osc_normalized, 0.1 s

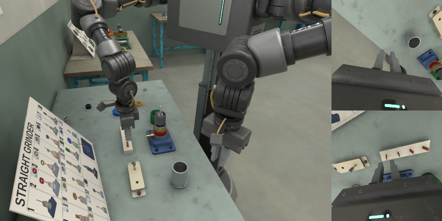R 465 -61 78, 0 0 -100, -52 -85 0, 19. L 421 298 181, 0 0 -100, -1 -100 0, 17. Base. Camera 822 460 607, -61 -56 -55, -68 73 2

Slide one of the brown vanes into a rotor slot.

[0.000, 0.001, -0.045, 0.000, 0.000, 0.000, 0.65, 0.000, 0.000, 0.000, 0.000, 0.000, 0.000, 0.68, 0.000, 0.000, 0.000]
